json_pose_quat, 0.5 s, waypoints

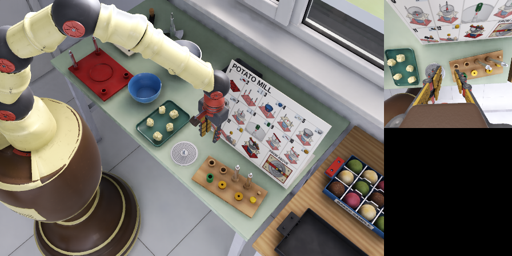R 241 -571 168, 1 2 -100, -45 -90 -2, 36. Base. Camera -400 -725 1254, 50 17 -85, 33 -94 0
{"arm": {"position": [0.241, -0.571, 0.168], "rotation": [0.009, -0.973, 0.229, -0.002], "gripper": 0.036}, "base": [0.000, 0.000, 0.000]}

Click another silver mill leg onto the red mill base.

{"arm": {"position": [0.177, -0.696, 0.150], "rotation": [0.004, -0.990, 0.144, -0.002]}}
